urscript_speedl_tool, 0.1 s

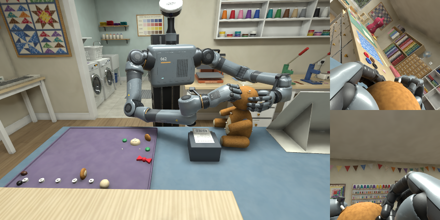R 308 234 656, 90 29 33, 43 -75 -50, 0, tips 14 48 104, 24 44 104, 6 44 73, -13 40 65. L 367 254 675, -99 2 15, 15 -2 99, 96, tips 17 20 119, 28 -93 126, 6 -98 126, -17 -92 122. Base. Camera 469, -1 42 91, 100 2 0

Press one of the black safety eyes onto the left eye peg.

speedl(in_tool([0.002, -0.008, -0.052, 0.00, 0.00, 0.00]), a=5) # right
rq_move(255) # right
set_thumb([0.000, 0.000, 0.000]) # right
set_index([0.000, 0.000, 0.000]) # right
set_middle([0.000, 0.000, 0.000]) # right
set_ring([0.000, 0.000, 0.000]) # right
speedl(in_tool([0.000, 0.000, 0.000, 0.00, 0.00, 0.00]), a=5) # left
rq_move(32) # left
set_thumb([0.000, 0.000, 0.000]) # left
set_index([0.000, 0.000, 0.000]) # left
set_middle([0.000, 0.000, 0.000]) # left
set_ring([0.000, 0.000, 0.000]) # left
set_base([0.000, 0.000, 0.00])
